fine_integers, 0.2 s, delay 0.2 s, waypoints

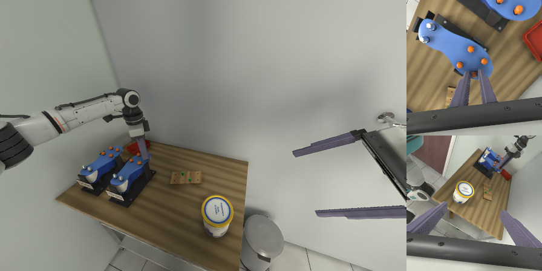R 424 -170 271, 8 78 -62, 91 20 36, 128. L 551 387 121, 0 0 -100, 80 60 0, 20. Base. Camera 156 21 537, 81 20 -55, 24 -97 0
42377,-17013,27104,-14099,-20795,-10654,12800,55147,38695,12147,-13957,-28133,12,2026,0,0,0

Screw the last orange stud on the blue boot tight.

42372,-16961,27135,-14100,-20795,-10652,12800,55194,38725,12107,-14327,-27947,16,926,-15,0,1
